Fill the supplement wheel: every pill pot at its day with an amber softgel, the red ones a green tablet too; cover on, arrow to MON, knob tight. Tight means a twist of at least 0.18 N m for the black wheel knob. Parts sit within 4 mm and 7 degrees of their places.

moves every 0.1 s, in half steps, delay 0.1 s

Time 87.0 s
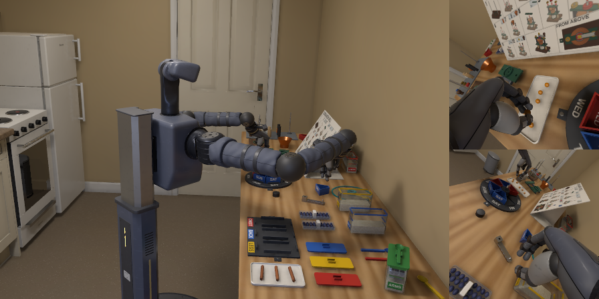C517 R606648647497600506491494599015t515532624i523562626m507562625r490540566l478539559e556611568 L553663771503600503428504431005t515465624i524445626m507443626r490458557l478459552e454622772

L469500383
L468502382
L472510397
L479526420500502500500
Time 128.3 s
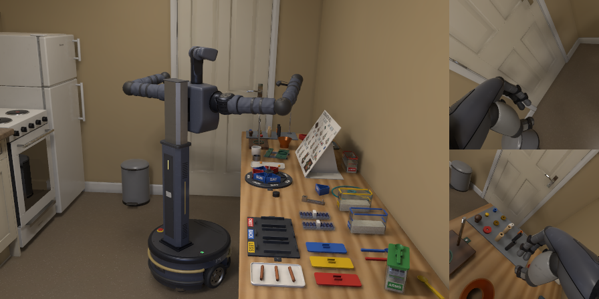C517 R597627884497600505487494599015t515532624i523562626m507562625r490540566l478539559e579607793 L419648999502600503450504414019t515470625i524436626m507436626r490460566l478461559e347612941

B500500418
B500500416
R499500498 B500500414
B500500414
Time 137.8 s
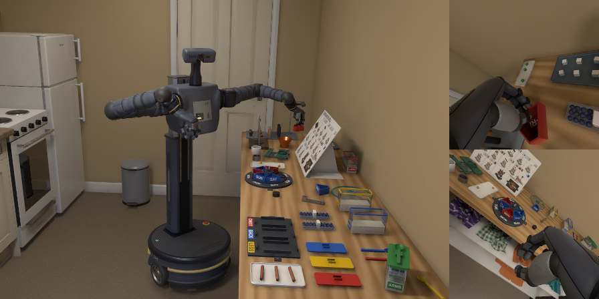C517 R464627711506600502600494502015t515532624i523562626m507562625r490540566l478539559e372607742 L621656896507600507425510434000t515460624i524446625m506447626r490457556l478458551e557610946

L437502383500546500500
L439502384500542500500
L443502383500538500500
L447500381499536498500
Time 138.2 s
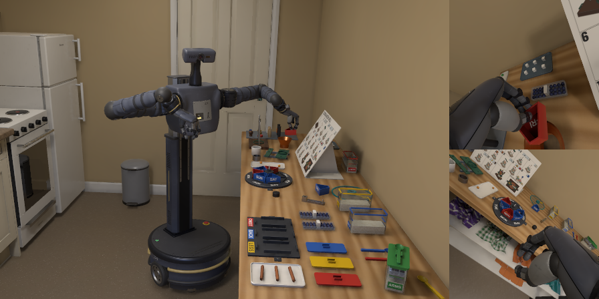C517 R464627711506600502600494502015t515532624i523562626m507562625r490540566l478539559e372607742 L607657871510599505408511463000t515460624i524446625m506447626r490457556l478458551e565611940

L451500380499534498500
L452500379500532500500
L454500378500528500500e563508384
L458500377500526500500e553506380
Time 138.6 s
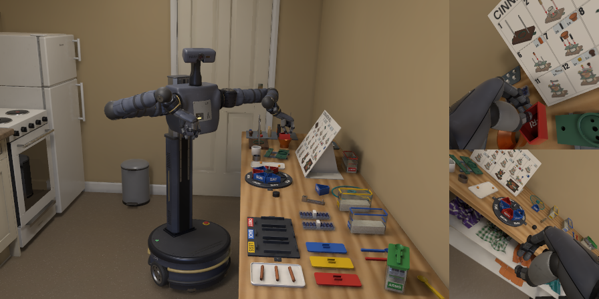C517 R464627711506600502600494502015t515532624i523562626m507562625r490540566l478539559e372607742 L596657845513599502402513488000t515460624i524446625m506447626r490457556l478458551e579614921

L462500375499524498500e542504373
L464502377499522498500
L468500375499522498500
L470500375500520500500
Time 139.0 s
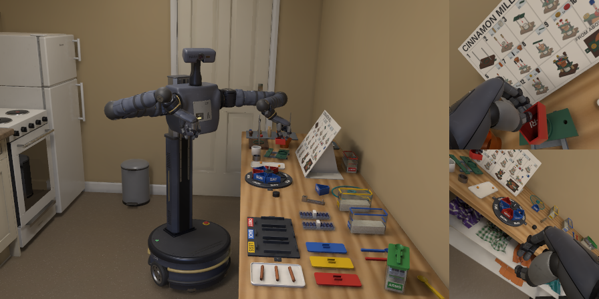C517 R464628711506600502600494502015t515532624i523562626m507562625r490540566l478539559e372607742 L587657818514599500401514506000t515460624i524446625m506447626r490457556l478458551e589615893

L474500373498520501500e497500384
L477500372497520499500e492496392
Re500504500 L480498373497520499500e483498397
L482498372499518498500e479500403
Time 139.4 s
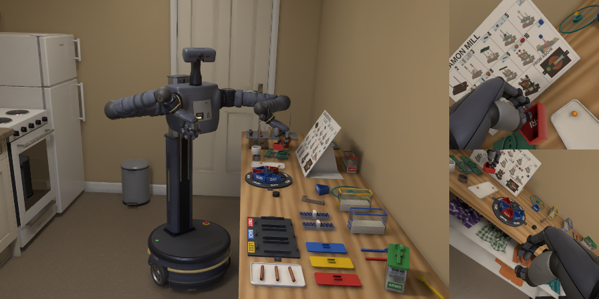C517 R464628711506600502600494502015t515532624i523562626m507562625r490540566l478539559e372607742 L581657790514599498403514521000t515460624i524446625m506447625r490457556l478458551e589616867

Re498494501 L486498373497518499500e470494404
L491502373497518499500e464500409
Re498496501 L494498370497518499500e460494410
L495502372497518499500
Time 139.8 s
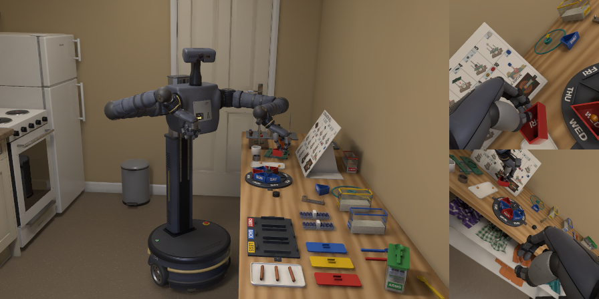C517 R464627711506600502600494502015t515532624i523562626m507562625r490540566l478539559e372606742 L578657762514599496407515534000t515460624i524446625m506447625r490457556l478458551e582615846

L496500371497516499500
L498502375497516499500
L498518386497518497500
L500532415497516497500
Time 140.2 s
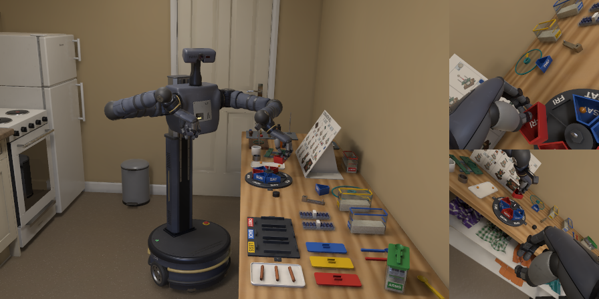C517 R464627711506600502600494502015t515532624i523562626m507562625r490540566l478539559e372607742 L576657734514599495412515545000t515460624i524446625m506447625r490457556l478458551e570615826

L502542454497510499500
L505536485497506499500
L506518498
hold
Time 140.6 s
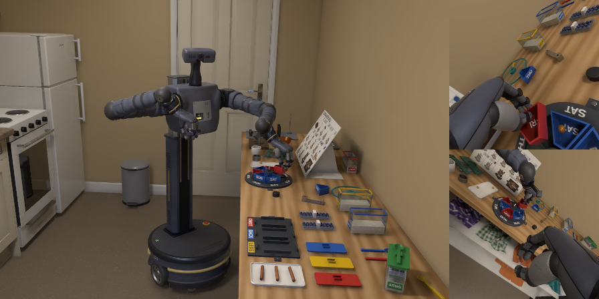C517 R464628711506600502600494502015t515532624i523562626m507562625r490540566l478539559e372607742 L576665721514599493416516552000t515460624i524446625m506447625r490457556l478458551e562619819

hold
hold
hold
L501508504501498502500
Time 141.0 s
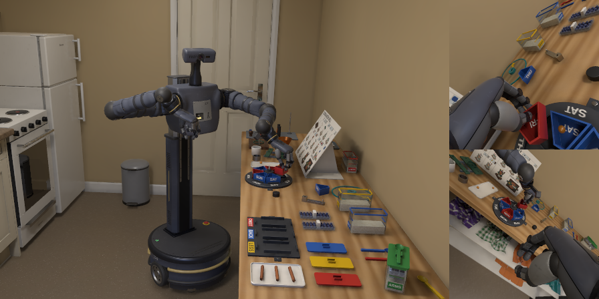C517 R464627711506600502600494502015t515532624i523562626m507562625r490540566l478539559e372607742 L576665721515599492417517553000t515460624i524446625m506447625r490457556l478458551e562620819

L501516504501496502500e497502499
L501522502e497504499
L498526501500498500500
L499524503
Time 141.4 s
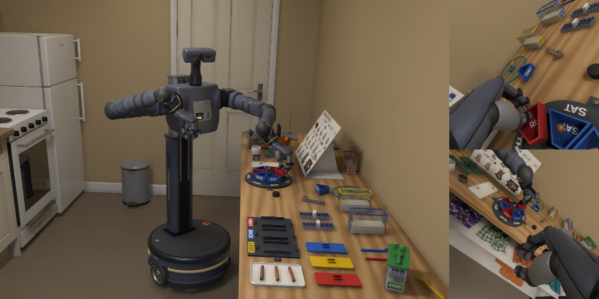C517 R464627711506600502600494502015t515532624i523562626m507562625r490540566l478539559e372607742 L576668722514599493416516551000t515460624i524446625m506447625r490457556l478458551e562620819

L499516503
L495510504
L491506505
L493504505
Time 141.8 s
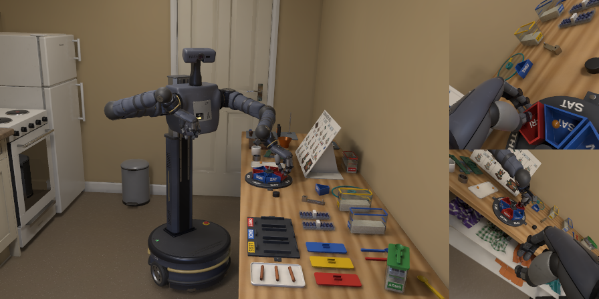C517 R464627711506600502600494502015t515532624i523562626m507562625r490540566l478539559e372607742 L576673722514599493415516551000t515460624i524446625m506447625r490457556l478458551e562623819

L498506501501500502500
L504510499504500511500
L507512497508500516500
L506506498507500512500t500485495
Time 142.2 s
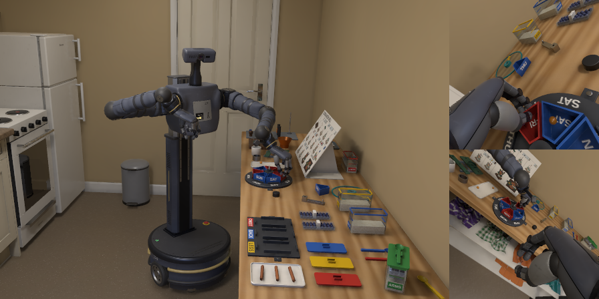C517 R464627711506600502600494502015t515532624i523562626m507562625r490540566l478539559e372607742 L575674723511599494415512551000t515460624i524446625m506447625r490457556l478458551e561623819

L502502499
hold
hold
Lt500489496i499505498m500505498
Lt500496498i499502499m500502499
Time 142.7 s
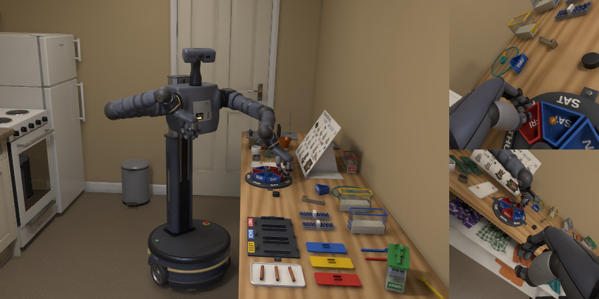C517 R464627711506600502600494502015t515532624i523562626m507562625r490540566l478539559e372607742 L575675722505600497414506551000t515460625i524446625m506447625r490457556l478458551e560624818

Lt500501500i500499500m500499500
Lt500502500i500498500m500498500
Lt500503500i500497500m500497500
Lt500504500i500496500m500496500
Lt500506500i500494500m500493500r500502504l501502502
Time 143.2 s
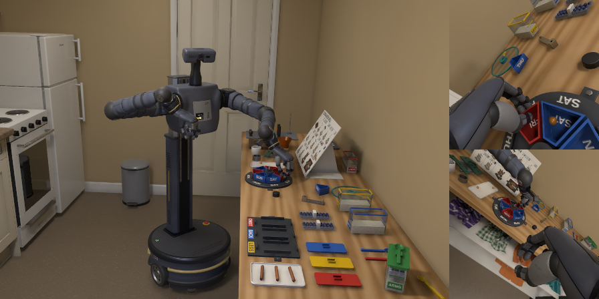C517 R464627711506600502600494502015t515532624i523562626m507562625r490540566l478539559e372607742 L576675723505600497414506551003t515462625i524444625m507445626r490457556l478458551e560624818

Ll500501503
Lr500502507l501502506
Lr500500504l500501504
Lr500500504
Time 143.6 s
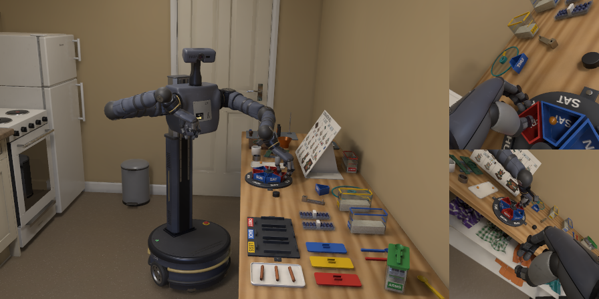C517 R464627711506600502600494502015t515532624i523562626m507562625r490540566l478539559e372607742 L576675722505600497414506551015t515468625i524438625m507438626r490459560l478460554e560624818

L500498500r500500502l500500502
Lr500500502
Lr500500502
Ll500500501
Lr500501501
Ll501500501
hold
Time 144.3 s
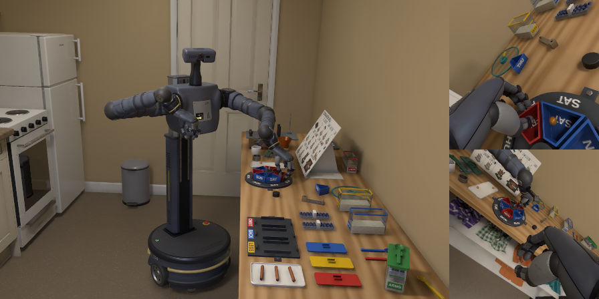C517 R464627711506600502600494502015t515532624i523562626m507562625r490540566l478539559e372607742 L576675722505600497414506551015t515468625i524438625m507438626r490460566l479461559e560624818

hold
hold
L498500501
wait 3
L501476504t500502500i500498500m500498500
L500450513500496500500
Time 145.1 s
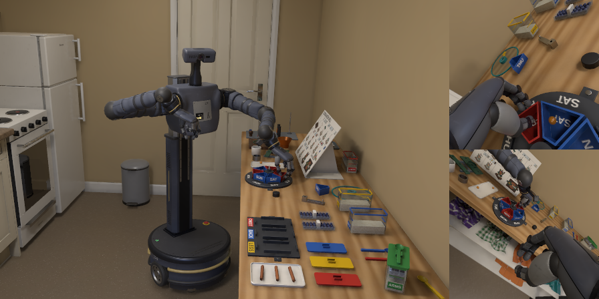C517 R464627711506600502600494502015t515532624i523562626m507562625r490540566l478539559e372607742 L575675723505600497414506551016t515468625i524438625m507438626r490460566l479461559e560624818

L502438544500482500500e531468525
L503444582501470502500e548472544
L504464614501462502500e559480559
L504488631501456502500
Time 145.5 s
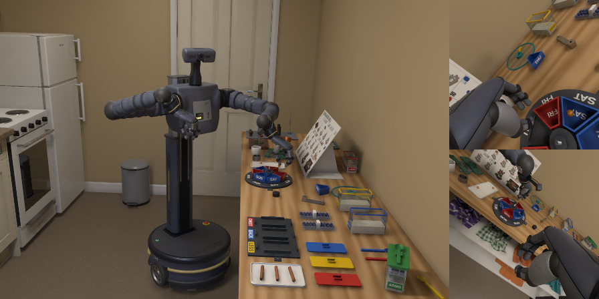C517 R464628711506600502600494502015t515532624i523562626m507562625r490540566l478539559e372607742 L575663735505600497407506537019t515470625i524436625m507436626r490460566l479461559e567618823

L506500635503454501500
L506504635503452503500e545498569
L504512629501452504500e538472562
L502522614503454501500e530460553
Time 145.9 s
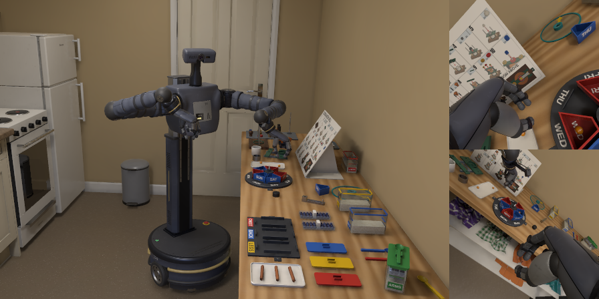C517 R464628711506600502600494502015t515532624i523562626m507562625r490540566l478539559e372607742 L577662763505600499400505504019t515470625i524436625m507436626r490460566l479461559e578618838

L501536577503462501500e513472523
L500544534503474503500e503490501
L501530508503486501500e497498493
L501512502e496496495
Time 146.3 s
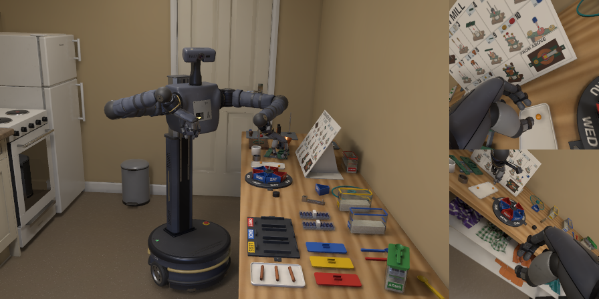C517 R464627711506600502600494502015t515532624i523562626m507562625r490540566l478539559e372606742 L577670777504600500402504480019t515470625i524436625m507436626r490460566l479461559e582612845

Le499498498
hold
L500500500
L501508497501510502500e502490506
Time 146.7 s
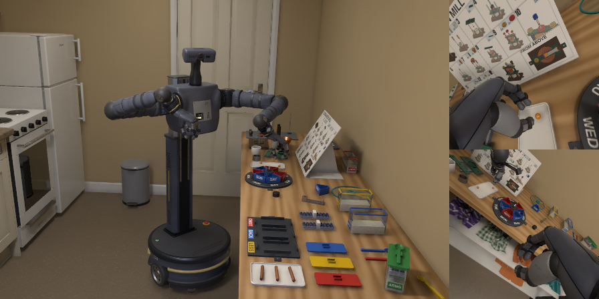C517 R464627711506600502600494502015t515532624i523562626m507562625r490540566l478539559e372607742 L577670777504600501402504479019t515470625i524436625m507436626r490460566l479461559e582612844

L501518497501522502500e504480511
L501528502500532500500e510492522
L501534502500534500500e512506526
L501536502499524503500e507512514
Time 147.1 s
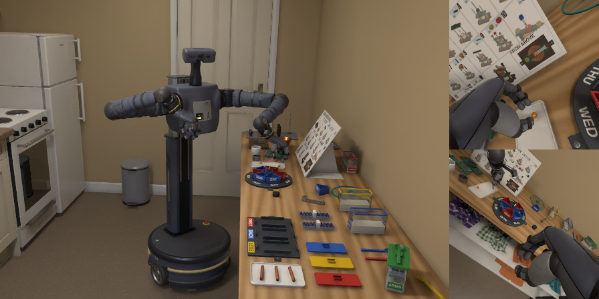C517 R464627711506600502600494502015t515532624i523562626m507562625r490540566l478539559e372607742 L577675777503600501400504497019t515470625i524436625m507436626r490460566l479461559e583610847

L500536500501510502500e504516505
L499520498500504500500e498508501
hold
hold
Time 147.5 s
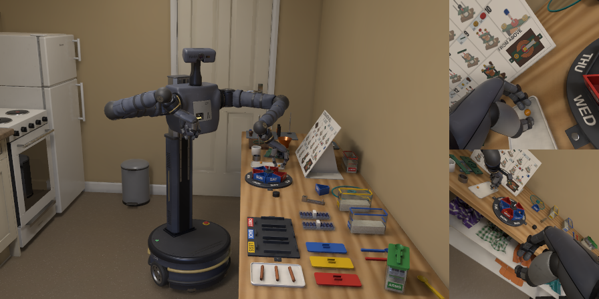C517 R464628711506600502600494502015t515532624i523562626m507562625r490540566l478539559e372607742 L577681777503600500400503505019t515470624i524436625m507436626r490460566l479461559e584612848

hold
hold
hold
Lt500494500i500504500m500506500
hold
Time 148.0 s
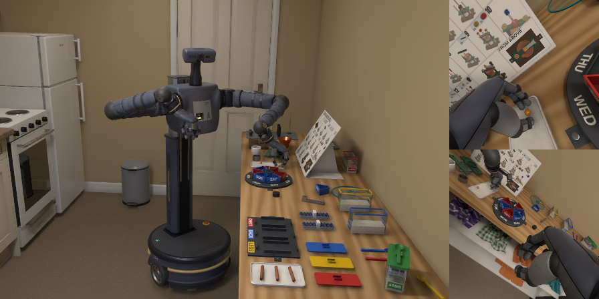C517 R464627711506600502600494502015t515532624i523562626m507562625r490540566l478539559e372607742 L577681777503600500400503505019t515470624i524436625m507436626r490460566l479461559e584612849

Lt500494500i500505500m500506499
Lt500495500i500505500m500506499
Lt500497500i500505500m500506500
Lt500500499i500505500m499500500
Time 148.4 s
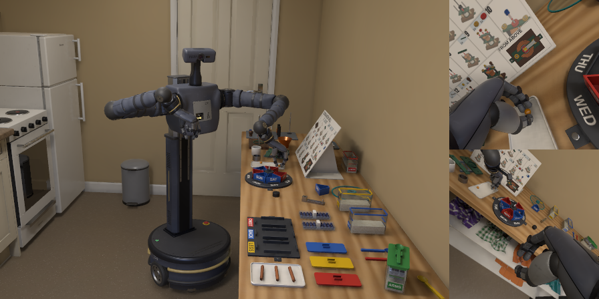C517 R464627711506600502600494502015t515532624i523562626m507562625r490540566l478539559e372607742 L577681777503600500400503505008t515464625i524442625m507442626r490460566l479461559e584612849

Lt500500499i500506500
Lt501493498i499501499m500504498
Lt501489497i499501498m500506498r500500497l500500498
Lt501492498i499500499m500504499
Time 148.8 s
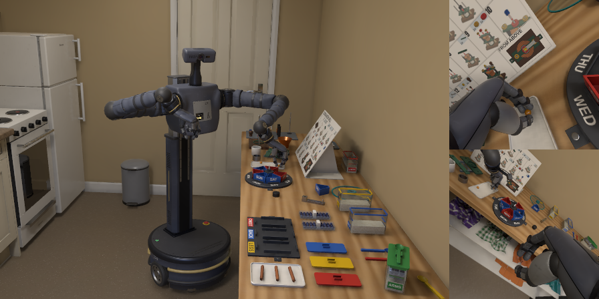C517 R464627711506600502600494502015t515532624i523562626m507562625r490540566l478539559e372607742 L577681777503600500400503505006t515465625i525446626m506443625r490460566l479461559e584612849

Li499502499r500500497l500500497
Li499503499m500504499r500500497
Li499504499l500500498
Lm500504498r500499498l500499498
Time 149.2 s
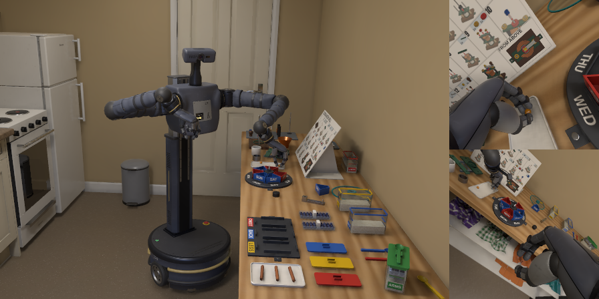C517 R464627711506600502600494502015t515532624i523562626m507562625r490540566l478539559e372607742 L577681777503600500400503505005t515463624i524443625m506444626r490460562l479460556e584612849

hold
L500488500
L500466500
L498436490500502500500
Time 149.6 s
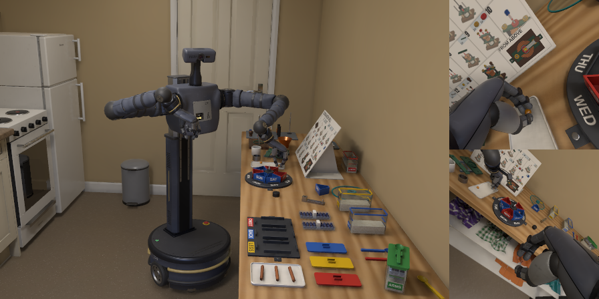C517 R464627711506600502600494502015t515532624i523562626m507562625r490540566l478539559e372607742 L577680777503600500400503505005t515464624i524444626m507444626r490459561l479459554e584612849

L496412474500504500500e495458491
L495420442500508500500e480456465
L489456404500512500500
L486486377499516498500
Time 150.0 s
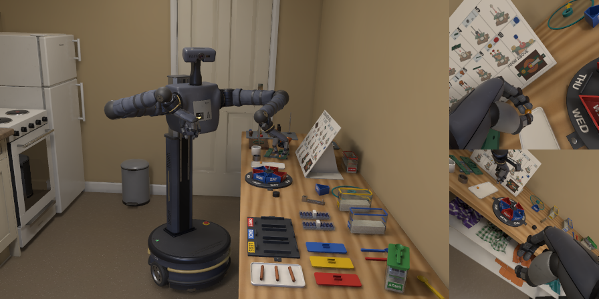C517 R464627711506600502600494502015t515532624i523562626m507562625r490540566l478539559e372606742 L576664771503600500400503508005t515464624i524444626m507444626r490459561l479459554e582604846

L487498368499516498500
L488502370499516498500t500492498m499505498r499499499
L486502373497516499500r499499498l500500499e421512410
L487510385497516499500t500491498
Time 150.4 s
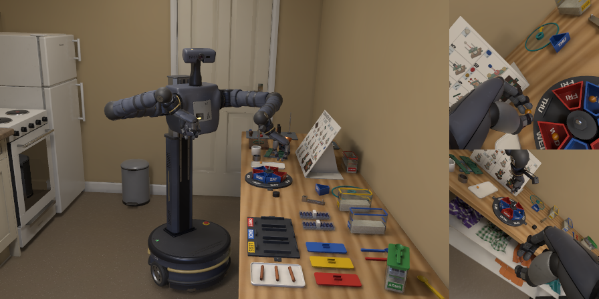C517 R464628711506600502600494502015t515532624i523562626m507562625r490540566l478539559e372607742 L574662743503600500402503519005t515464624i524444626m506444626r490459560l479459554e569606826

L490522405497514499500m500505498r500499498l500500498
L496536438497510499500e448544458
L498542473497506499500e476546481
L502536495e495534498
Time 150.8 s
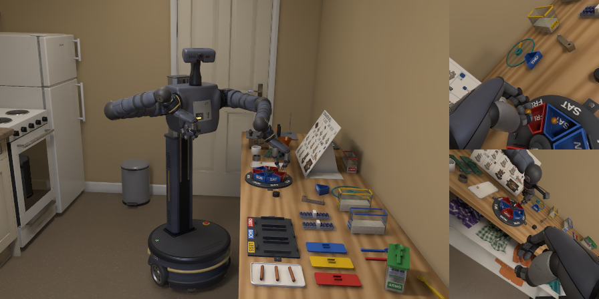C517 R464628711506600502600494502015t515532624i523562626m507562625r490540566l478539559e372607742 L571666723503600500404503529004t515463625i524444626m506444626r490458558l478459553e553611812

L503518501t499493498
hold
Ll501500501
hold
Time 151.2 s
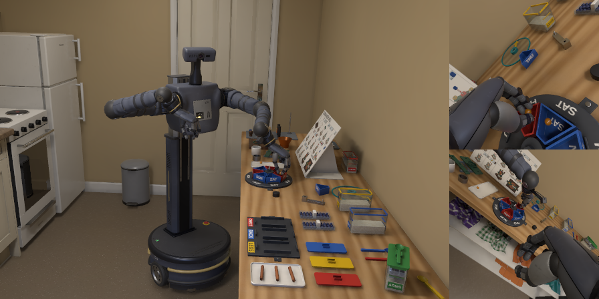C517 R464627711506600502600494502015t515532624i523562626m507562625r490540566l478539559e372606742 L571671722503600499405504530004t515463625i524444626m506444626r490458558l478459552e553616811

Lt500496499i500502499m500502499
L501498502t501500500i500499500m500501500l500500499
L501496502t500501500i500498500m500498500
Lt500503500i500497500m500497500
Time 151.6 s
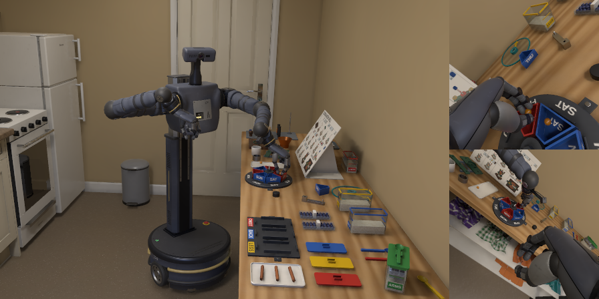C517 R464627711506600502600494502015t515532624i523562626m507562625r490540566l478539559e372606742 L571671722504600499405504530006t515464625i524443626m506444626r490458558l479459553e553616811

L500498500t499504500i500496500m500496500
Lt500507500i500493500m500493500r500500502l500501502
Lt500505500i500495500
Lt500502499m500496499r500503504l501501505
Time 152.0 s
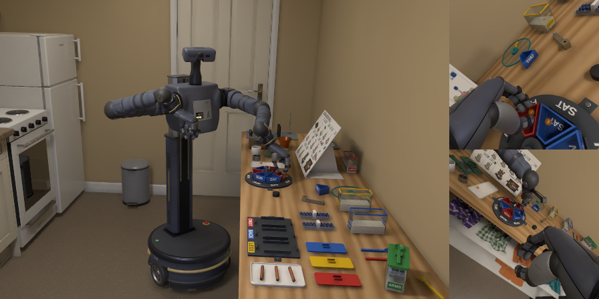C517 R464627711506600502600494502015t515532624i523562626m507562625r490540566l478539559e372606742 L571670722504600499405504530015t515469625i524439626m506439626r490458558l478460552e553616811

Lr500502504
Lr500502504
Lr500500502l500500502
Lr500500502l500500502
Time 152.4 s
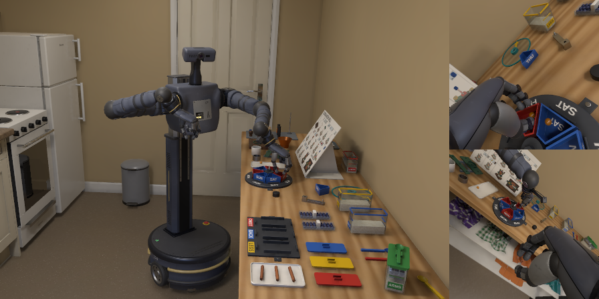C517 R464627711506600502600494502015t515532624i523562626m507562625r490540566l478539559e372606742 L571670722504600499405504530020t515471624i524436626m506436625r490460563l479461557e553616811

L500488504r500500502
L500468513500498500500r500500502
L506458538500494500500
L512464577500490500500
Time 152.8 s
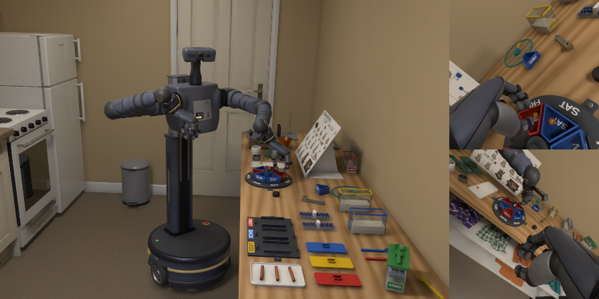C517 R464628711506600502600494502015t515532624i523562626m507562625r490540566l478539559e372606742 L571666724504600499404504529020t515471624i524436626m506435625r490460566l479461559e554614812

L517478609500488500500
Re500502500 L519492623501486502500e584486588
L518500628501484502500e572488588
Re500500500 L518500628503484501500
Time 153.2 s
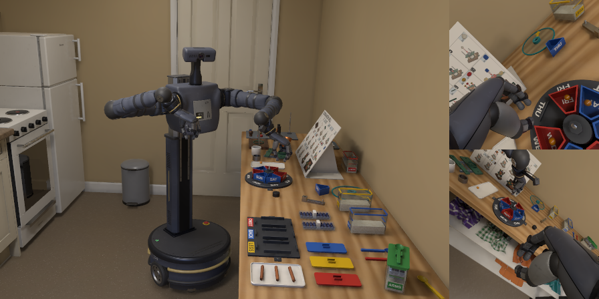C517 R464627711506600502600494502015t515532624i523562626m507562625r490540566l478539559e372606742 L575662747504600498402504520020t515471624i524436626m506435625r490460566l479461559e571610828

L518500628503484501500
L521500629503482501500
L521504631503482501500
L524502628501484502500
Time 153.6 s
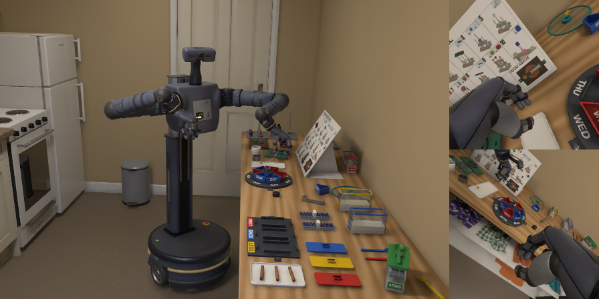C517 R464627711506600502600494502015t515532624i523562626m507562625r490540566l478539559e372606742 L579662775504600499400504507020t515471624i524436626m506435625r490460566l479461559e584609848

L526502627501484502500
L529500628503484501500
L533500627502484499500e509498614
L534500626502484499500e501494621
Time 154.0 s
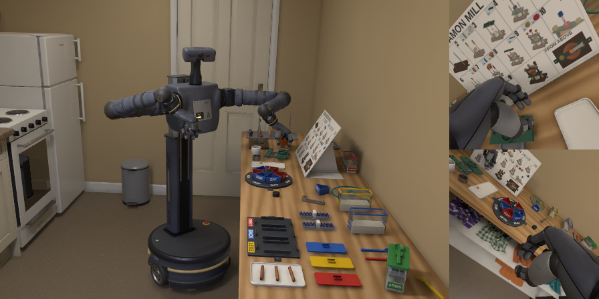C517 R464627711506600502600494502015t515532624i523562626m507562625r490540566l478539559e372606742 L585662802504600499400504496020t515471624i524436626m506435625r490460566l479461559e590611872

L538500623503484501500e491498625
L539502622501484502500e479502625
L541502621500484500500
L543500621502484499500
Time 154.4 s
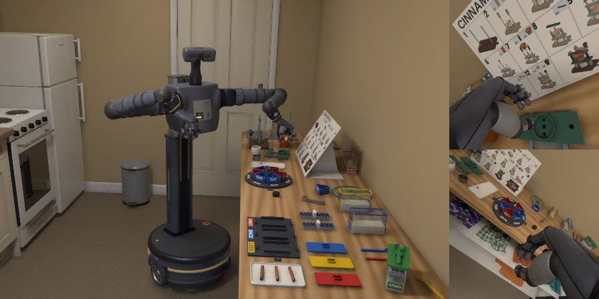C517 R464627711506600502600494502015t515532624i523562626m507562625r490540566l478539559e372606742 L593662829504600500401503484020t515471624i524436626m506435625r490460566l479461559e588610899

L545500620502484499500
L547500619500484500500
L550500616500484500500
L554498614502484499500
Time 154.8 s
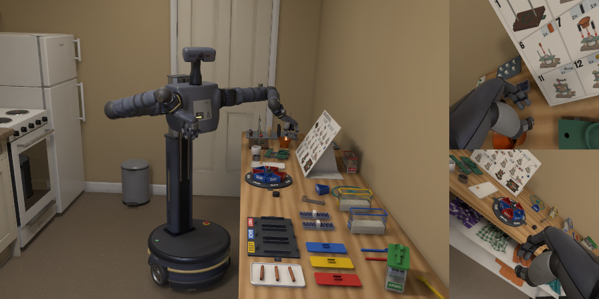C517 R464627711506600502600494502015t515532624i523562626m507562625r490540566l478539559e372606742 L603662855504600500404503472020t515471624i524436626m506435625r490460566l479461559e576612926

L556500614502484499500e426506577
L558500615500484500500e428510565
L559500612500484500500e439506553
L561500612500484500500e448504539
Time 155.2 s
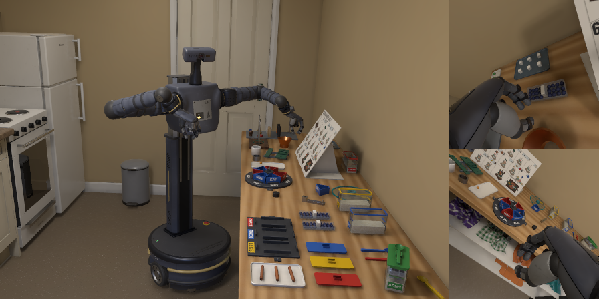C517 R464627711506600502600494502015t515532624i523562626m507562625r490540566l478539559e372606742 L616662880503600501408503461020t515471624i524436626m506435625r490460566l479461559e561613943

L563500611502484499500e459504528
L566498608502484499500e471502519
L568500607500484500500e483498511
L571500608499484498500e489502506
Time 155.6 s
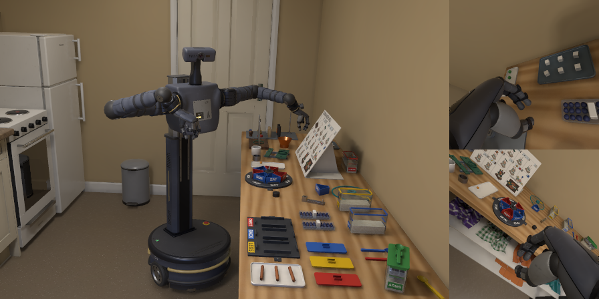C517 R464627711506600502600494502015t515532624i523562626m507562625r490540566l478539559e372606742 L630662904502600502413503450020t515471624i524436626m506435625r490460566l479461559e552613950

L570500606501484497500e500502500
L570500606501484497500e511498494
L568506601500484500500e517498489
L564518591500484500500e523502483
